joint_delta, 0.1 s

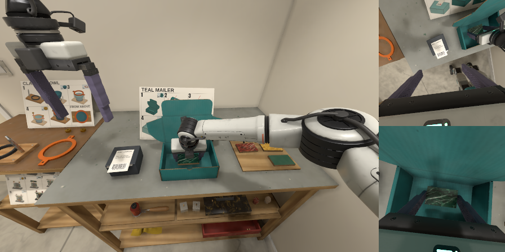R joints 94 -2 -111 72 -101 62 68, 561 72 32, 36 7 -93, 20 -98 1, 99. L joints -27 130 46 93 -54 99 -150, 419 335 333, 0 0 -100, 0 -100 0, 128. Torso joints 388. Base. Head 8 36. Camera 157 12 513, 80 11 -59, 13 -99 0

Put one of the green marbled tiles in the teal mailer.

R489497494494492492502515 B500500500
